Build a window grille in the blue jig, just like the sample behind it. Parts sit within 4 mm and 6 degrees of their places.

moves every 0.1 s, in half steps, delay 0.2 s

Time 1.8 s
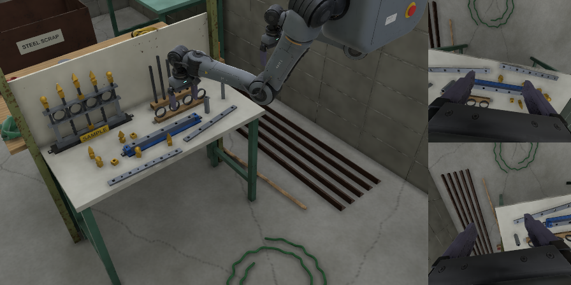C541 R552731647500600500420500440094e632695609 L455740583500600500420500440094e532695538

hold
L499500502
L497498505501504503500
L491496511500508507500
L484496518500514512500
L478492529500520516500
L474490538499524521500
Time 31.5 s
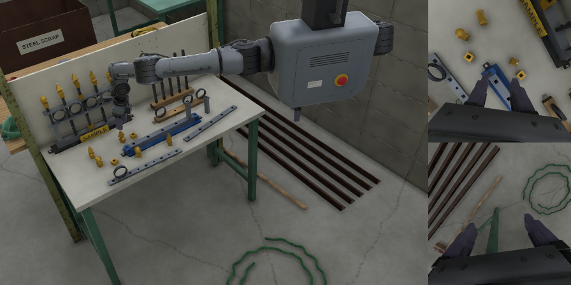C541 R586816655500600500502500400094e648705655 L376781603480598504518500598042e431678548

L483554525501522505500e505522545
L490530508502512504500
hold
hold
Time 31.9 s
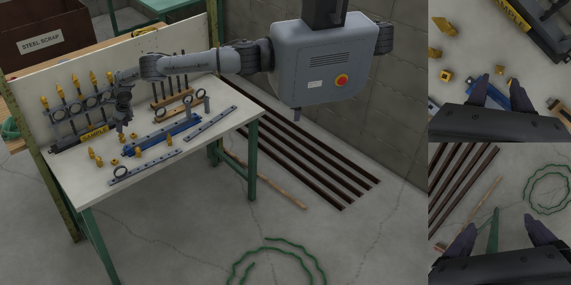C541 R586816655500600500502500400094e648705655 L372794612477597509537500593042e432684562

L499500497
hold
hold
hold
L499502497
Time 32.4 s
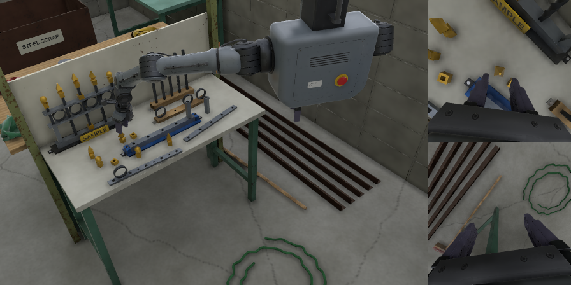C541 R586816654500600500502500400094e648705655 L372795612476597510537500593042e432684562

hold
L500500500
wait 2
L497516501
L492532502
L492538505
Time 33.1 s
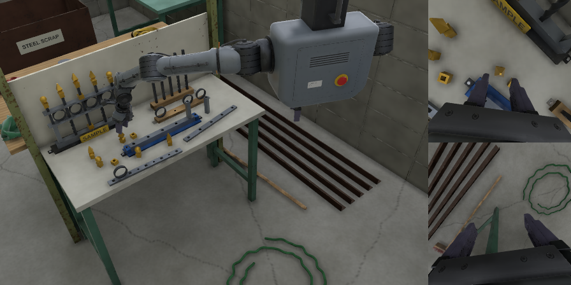C541 R586816654500600500502500400094e648705655 L372795612476597510537500593042e432684562

L490540505
L488542504
L489542503
L492536502
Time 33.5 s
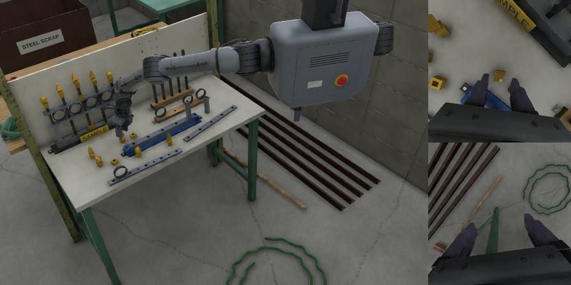C541 R586816654500600500502500400094e648705655 L370803613476597510537500593042e434690568

L493526503
L496512502
hold
hold
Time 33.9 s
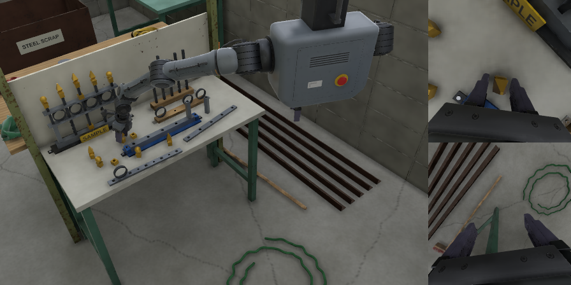C541 R586816654500600500502500400094e648705655 L368811613477597510537500593042e438699575

L500500500500500500460
L500500500500500500460
L500500500500500500460
hold
hold
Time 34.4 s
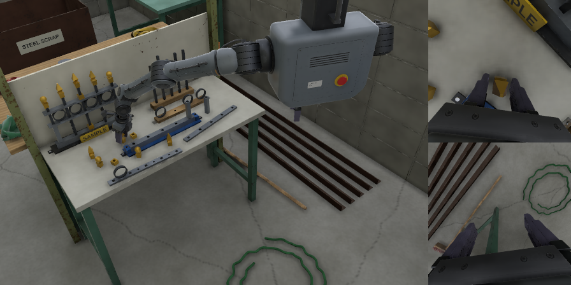C541 R586816655500600500502500400094e648705655 L368811614476597510537500593042e439700575

L500500500500500500472
hold
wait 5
L500480500500502500500
L505456499500506500500
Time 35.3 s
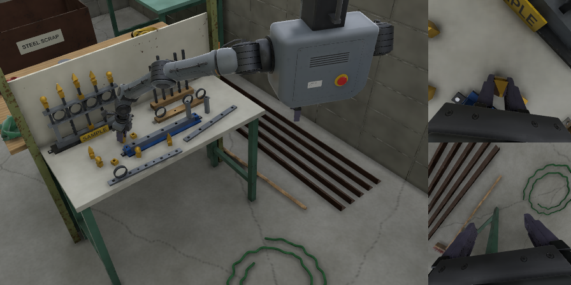C541 R586816654500600500502500400094e648705655 L368811614476597510537500593023e439699575

L518436490500514500500
L538428481500522500500
L560436471500526500500
L577450465500528500500
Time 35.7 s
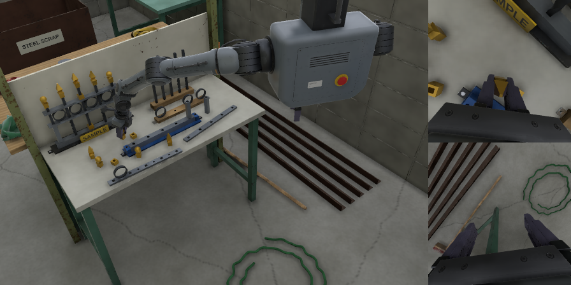C541 R586816655500600500502500400094e648705655 L370803613476597511542500591023e434690568

L587470462499530497500
L590488461499530497500
L591510462500528500500
L590528464500528500500
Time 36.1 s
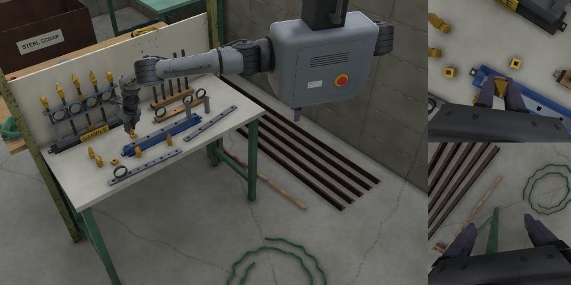C541 R586816654500600500502500400094e648705655 L386791605479597515560500580023e432678544

L580548469501528498500
L566558477501524498500
L542558486500514500500
L519548493500506500500
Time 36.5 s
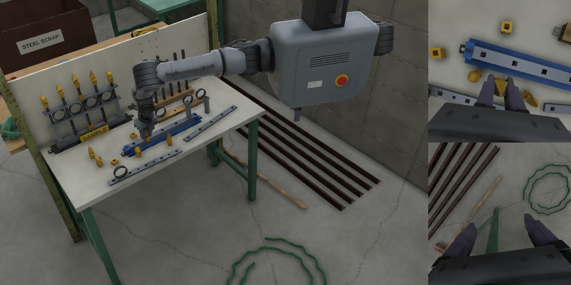C541 R586816654500600500502500400094e648705655 L405797597483597520576500565023e433676534

L507526497
L501506498
hold
hold
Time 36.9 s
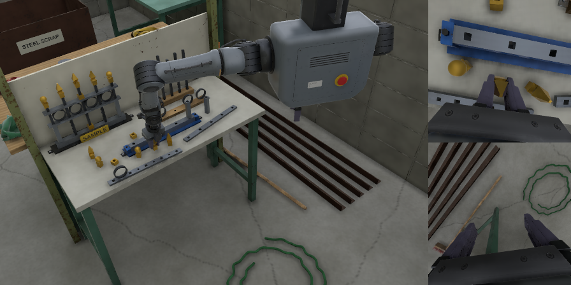C541 R586816655500600500502500400094e648705655 L411808595485597521580500559023e433678538

hold
hold
L499498502
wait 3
L499508502
L499516502
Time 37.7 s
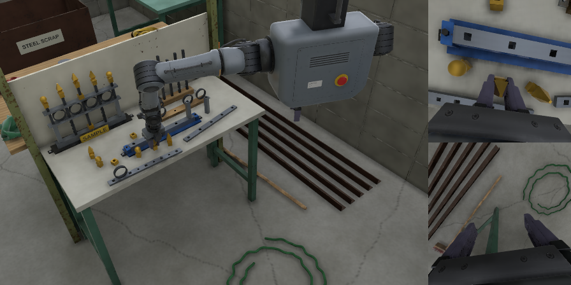C541 R586816654500600500502500400094e648705655 L411807595485597521580500560023e433678538

L500516500
L500514500
hold
hold
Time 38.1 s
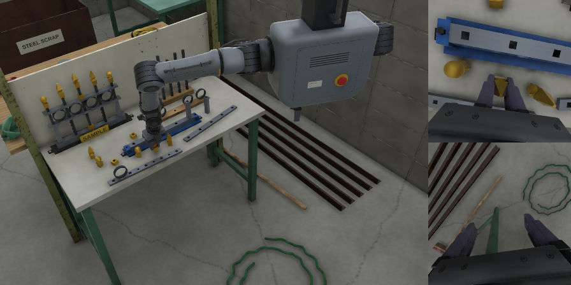C541 R586816655500600500502500400094e648705655 L411810595485597521580500560023e432680541

hold
L498502499500500500515
hold
hold
hold
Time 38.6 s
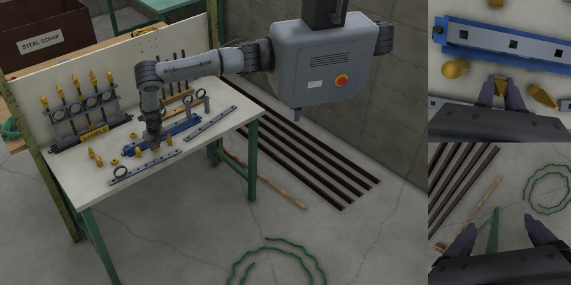C541 R586816654500600500502500400094e648705655 L411811595485597521580500560023e432680541

hold
hold
L505476496
L508448491500500500505
L505426489
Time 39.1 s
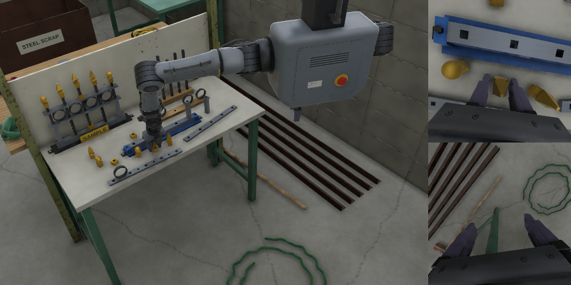C541 R586816654500600500502500400094e648705655 L411811595485597521580500560038e432680542

L500412493e518470432
L487412506e516480444
R500500500 L473422521500498500500e509492470
L455442538498494499500
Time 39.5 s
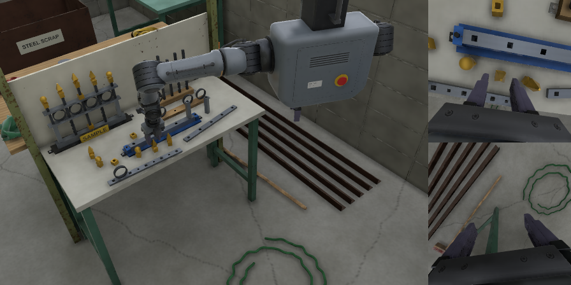C541 R586816654500600500502500400094e648706655 L411796593484597521580500560043e435674529

L441464551498488499500
L432488562500484500500
L431508563500482500500
L436534559
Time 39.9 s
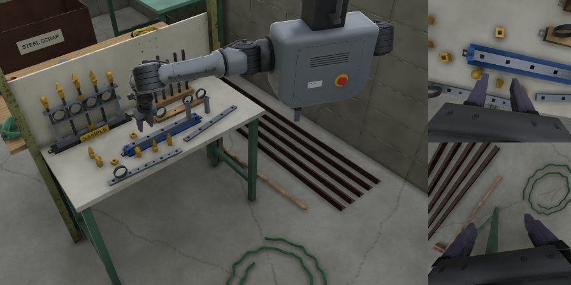C541 R586816654500600500502500400094e648705655 L402783601484597520577500563043e435673529

L443554554
L456570546
L465578535
L476568523
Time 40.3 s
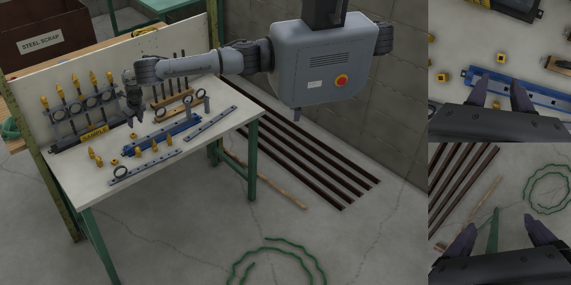C541 R586816654500600500502500400094e648705655 L388789614483597518572500569043e432679548

L487552513
L493528503
L498510499
hold
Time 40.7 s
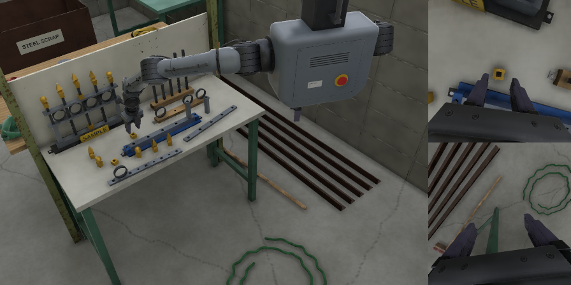C541 R586816655500600500502500400094e648705655 L383804620483597518572500569043e433689563

hold
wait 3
L499500497
hold
hold
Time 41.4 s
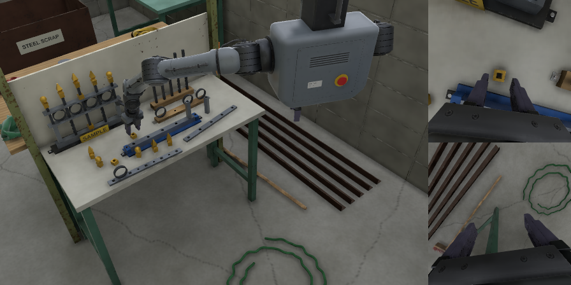C541 R586816654500600500502500400094e648705655 L382805620482597518572500569043e433689564

hold
L495520504500498500500
L491540506
L495542509
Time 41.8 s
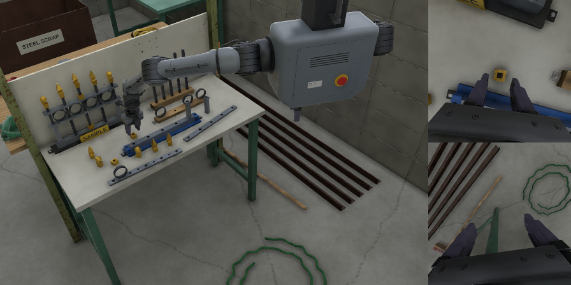C541 R586816654500600500502500400094e648705655 L382805620482597518572500569043e433689564

L496532507
L496516502
hold
hold
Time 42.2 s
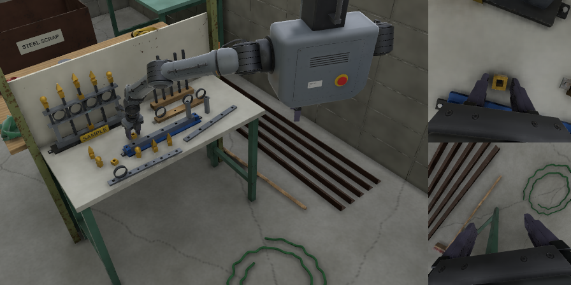C541 R586816654500600500502500400094e648705655 L381814621482597518572500570043e436696570

L500500500500500500460
L500500500500500500460
L500500500500500500460
hold
hold
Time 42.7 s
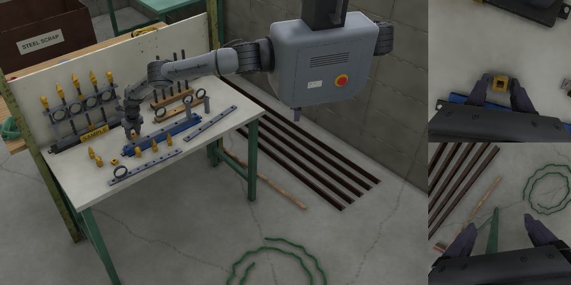C541 R586816654500600500502500400094e648705655 L381814621482597518572500570043e436697571

L500500500500500500466
hold
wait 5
L500480500500496500500e494478494
L500460500500490500500
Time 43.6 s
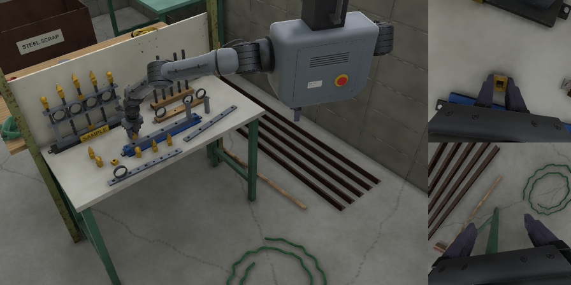C541 R586816654500600500502500400094e648705655 L381814621482597518572500570025e436697571

L498442499500478500500
L501434498500468500500
L505430499500464500500
L511430497500462500500
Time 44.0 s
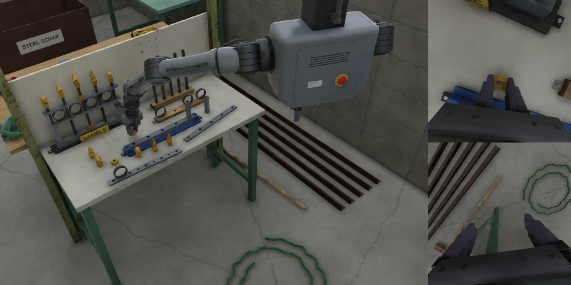C541 R586816654500600500502500400094e647705655 L381806621480597517565500576025e434690567

L517430499500462500500
L523432500500462500500
L534438502498462499500
L543446503499462497500
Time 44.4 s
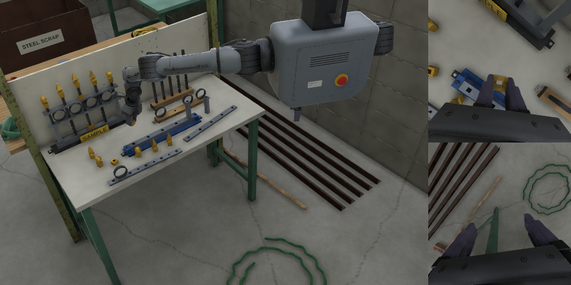C541 R586816654500600500502500400094e648705655 L383790621476596511541500591025e432683560

L555460506501462498500
L562474505500462500500
L568490508498462499500
L570504508498462499500
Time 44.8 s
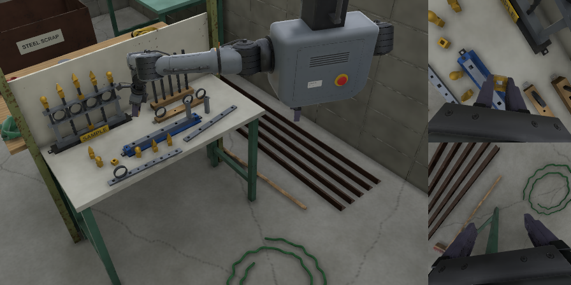C541 R586816654500600500502500400094e648705655 L392778621474597504512499599025e431679556

L567522506500462500500
L561536504500462500500
L550550502500462500500e505516541
L538558502500462500500e507518542
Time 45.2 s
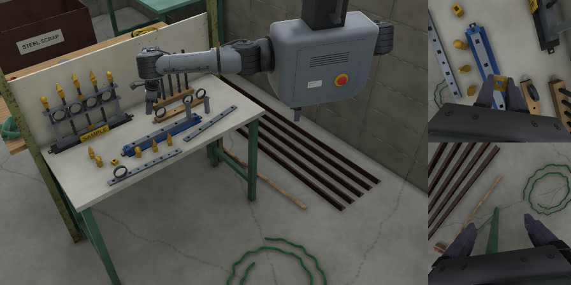C541 R586816655500600500502500400094e647705655 L407779622474597496483500599025e432680560

L528564501501462498500e510524546
L518566497500464500500e512530542
L510556499500470500500
L504544500500476500500
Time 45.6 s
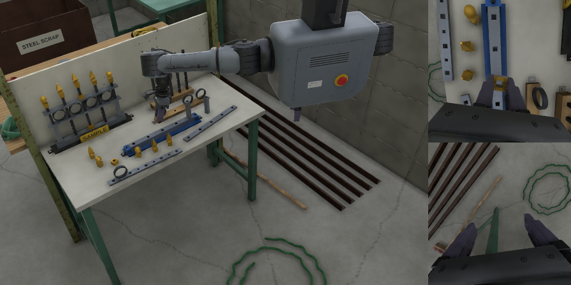C541 R586816654500600500502500400094e647705655 L416791623477597489455500589025e434685569

L500522500
L500506500500496500500
hold
hold
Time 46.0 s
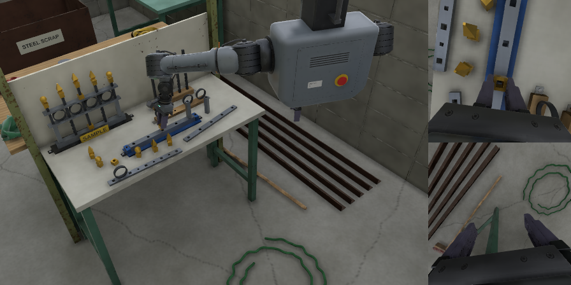C541 R586816654500600500502500400094e648705655 L418801623479597485440500580025e436690575

L499506502
L497514501
L500518500
L500514500
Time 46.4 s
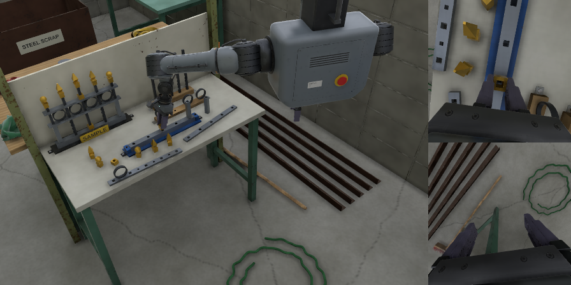C541 R586816654500600500502500400094e648705655 L418802623479597484440500580025e436690575

L500508500
hold
hold
hold
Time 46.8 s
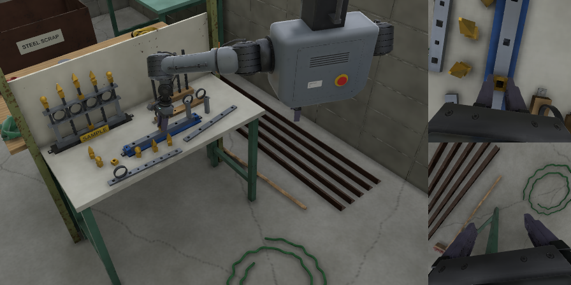C541 R586816654500600500502500400094e648705655 L418805623479597484440500580025e437691576

L500502500500500500516
hold
hold
hold
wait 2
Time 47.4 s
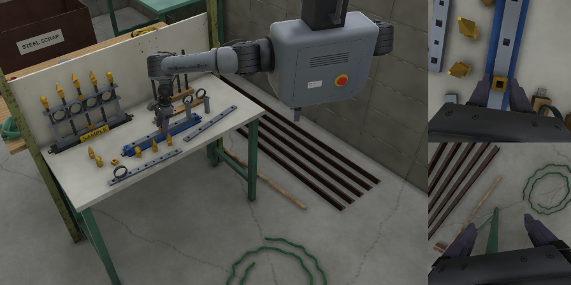C541 R586816654500600500502500400094e648705655 L418805623479597484440500580041e437692576

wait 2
L507476504500506500500
L513450510500512500497
L517430522500522500500
L525420532500530500500
L534424544500534500500
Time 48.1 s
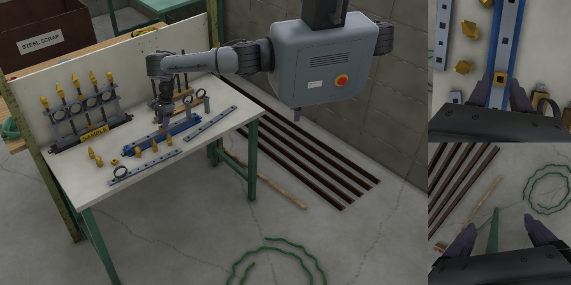C541 R586816654500600500502500400094e648705655 L419799624479597486444500583041e436689575

L543434552500534500500
L551442559500534500500
L556452562498536499500e511480544
L562458564498536499500e513462552
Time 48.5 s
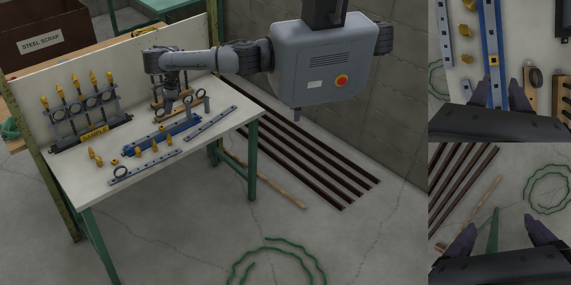C541 R586816654500600500502500400094e648705655 L427783633476597492466499594038e435683574

L566462561500534500500e517458557
L572470555500534500500e520456559
L578478552500534500500e526464558
L581488547500534500500e526482553
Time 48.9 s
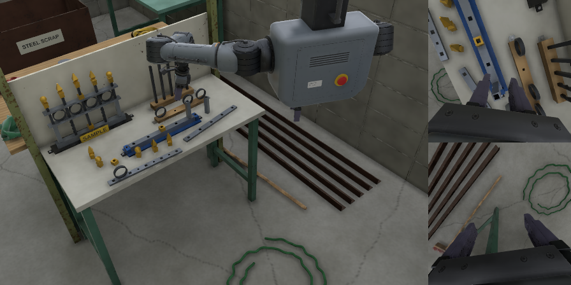C541 R586816654500600500502500400094e647705655 L440773646474597498493500600038e437677585

L586502543500536500500e529494553
L586516539500536500500
L581530536500534500500
L566550531501534498500
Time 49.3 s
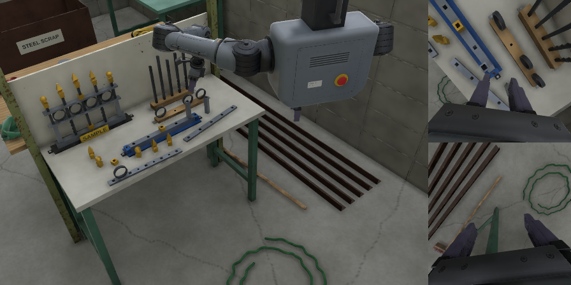C541 R586816654500600500502500400094e648706655 L459770657474597505520500598038e444671597

L547564526500532500500
L522562518500526500500
L504550512501518498500
L497528505501510498500
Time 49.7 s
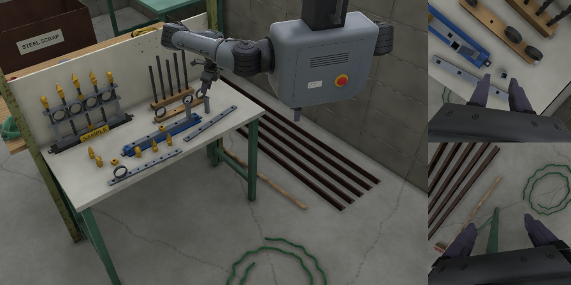C541 R586816654500600500502500400094e648706655 L473780664476597511544500590038e450677607

hold
hold
hold
L496514502500498500500
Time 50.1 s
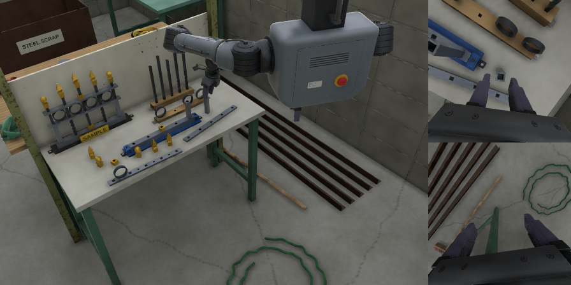C541 R586816654500600500502500400094e648706655 L474787665478597514552500585038e451680607

L494528506500496500500
L492534505500496500500
L492532505
L493528503
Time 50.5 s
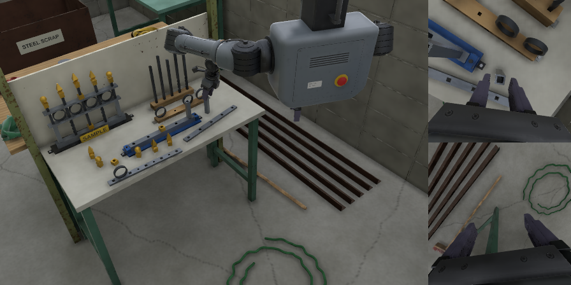C541 R586816654500600500502500400094e648706655 L473791666478597513551500586038e452682608

L493520503
hold
L500502500
L500500500500500500462
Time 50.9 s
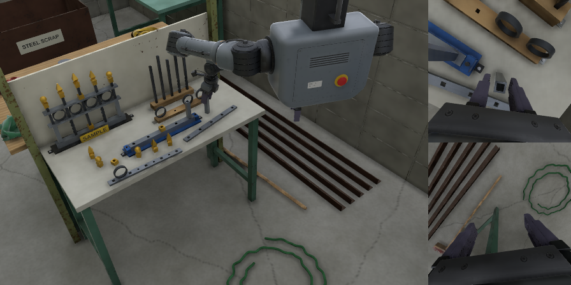C541 R586816654500600500502500400094e648706655 L472797667478597513550500586038e453685609

L500500500
hold
hold
hold
hold
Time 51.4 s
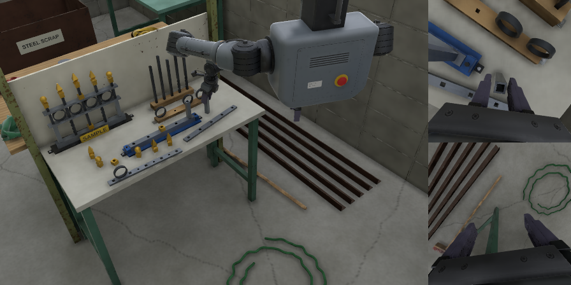C541 R586816654500600500502500400094e648706655 L472797667478597513550500586026e453686609

hold
hold
L500478500
L494454499500496500500
L471434498500486500500
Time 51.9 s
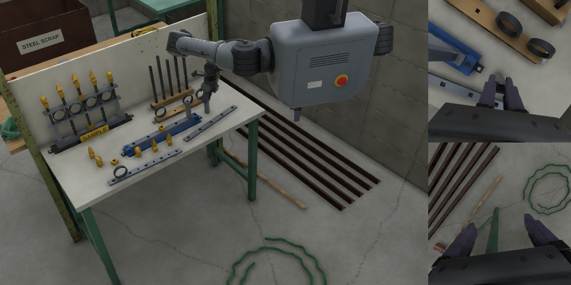C541 R586816654500600500502500400094e648706655 L472796667478597513550500586019e453685609

L448426494500478500500
L427432486500474500500
L413446477499472502500
L406458470500470500500
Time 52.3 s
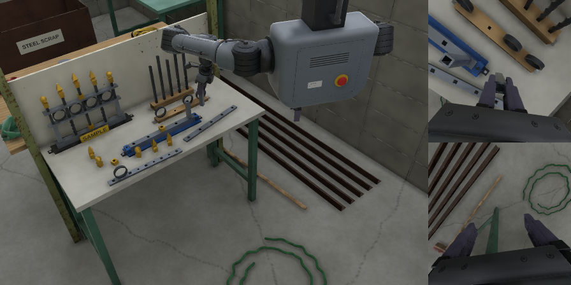C541 R586816654500600500502500400094e648706655 L464782666477597511540499592019e449679605

L407464464500470500500
L407472453500472500500e472480450
L410474447500472500500e471484447
L414480438499472502500e475494440
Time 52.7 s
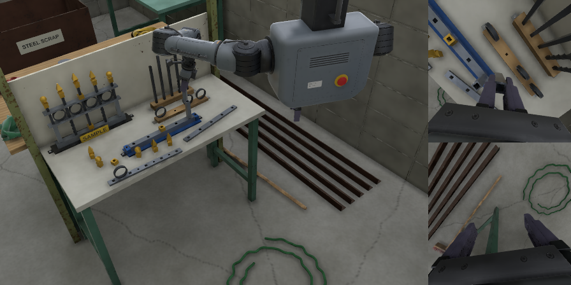C541 R586816654500600500502500400094e648706655 L443773659475597505518500598019e442675594

L418486431499472502500e477500439
L421490426500472500500e480500436
L425494424500472500500e483500436
L426498422500470500500e485502440
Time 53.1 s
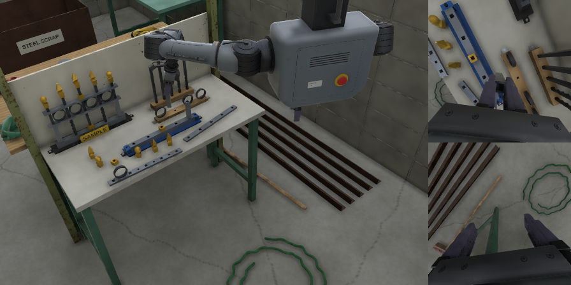C541 R586816654500600500502500400094e648705655 L424769645474597499496500600019e436673581

L430504419500470500500e487504441
L432508419499472502500
L433514417499472502500
L433520417500472500500
